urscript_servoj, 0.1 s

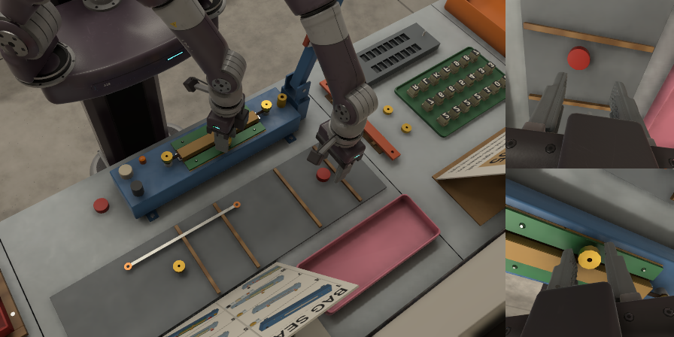R joints -42 26 31 90 0 33 8, 356 78 85, -1 -1 -100, 56 -83 0, 34. L joints 6 43 22 70 0 45 84, 540 240 79, -1 0 -100, 100 0 -1, 52. Torso joints 682. Base. Camera 868 -244 973, -40 32 -86, 56 83 5
servoj([-0.7365, 0.4608, 0.5397, 1.5705, -0.0017, 0.5774, 0.1393]) # right
rq_move(162) # right
servoj([0.1068, 0.7493, 0.3848, 1.2274, 0.0050, 0.7841, 1.4592]) # left
rq_move(115) # left
set_torso([0.682])
set_base([0.000, 0.000, 0.0000])

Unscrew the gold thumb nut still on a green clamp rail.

servoj([-0.7352, 0.4622, 0.5385, 1.5686, 0.0069, 0.5795, 0.6541]) # right
set_base([0.000, 0.000, 0.0002])
